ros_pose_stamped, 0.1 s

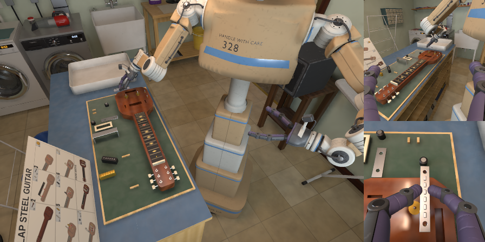R 138 -674 121, 45 -50 -74, -74 -67 1, 7, tips 0 -11 144, 0 12 146. L 381 128 372, -25 -97 -7, -97 25 0, 126, tips 0 75 146, 0 -74 147. Base. Camera 950 72 888, -64 -27 -71, -38 92 -1
right_pose: {position: {x: 0.1378, y: -0.6743, z: 0.1206}, orientation: {x: 0.854, y: -0.377, z: 0.327, w: 0.148}}
right_gripper: {position: 0.0068}
right_thumb: {thumb_x: 0.0000, thumb_y: -0.0111, thumb_z: 0.1443}
right_index: {index_x: 0.0000, index_y: 0.0123, index_z: 0.1456}
left_pose: {position: {x: 0.3807, y: 0.1280, z: 0.3721}, orientation: {x: 0.448, y: -0.578, z: 0.416, w: 0.541}}
left_gripper: {position: 0.1261}
left_thumb: {thumb_x: 0.0000, thumb_y: 0.0746, thumb_z: 0.1460}
left_index: {index_x: 0.0000, index_y: -0.0741, index_z: 0.1465}
base: {forward: 0.0000, left: 0.0000, turn_left: 0.000}

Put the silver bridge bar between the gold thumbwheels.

right_pose: {position: {x: 0.1222, y: -0.6390, z: 0.1164}, orientation: {x: 0.861, y: -0.362, z: 0.329, w: 0.138}}
right_gripper: {position: 0.0000}
right_thumb: {thumb_x: 0.0000, thumb_y: 0.0181, thumb_z: 0.1259}
right_index: {index_x: 0.0000, index_y: -0.0307, index_z: 0.1146}
left_pose: {position: {x: 0.3807, y: 0.1281, z: 0.3722}, orientation: {x: 0.449, y: -0.578, z: 0.416, w: 0.541}}
